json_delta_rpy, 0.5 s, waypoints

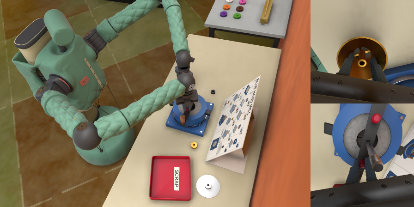R 829 -45 147, 0 -1 -100, 86 51 0, 15. L 726 193 48, 0 0 -100, 87 -49 0, 41. Base. Camera 1124 -789 1288, -33 50 -80, 91 40 -12

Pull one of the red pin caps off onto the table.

{"right": {"position": {"x": -0.1, "y": 0.4, "z": 4.2}, "grip": 0.00}, "left": {"position": {"x": -0.2, "y": 0.0, "z": 0.1}}, "base": {"forward": -0.1, "left": 0.1, "turn_left": 0.0}}
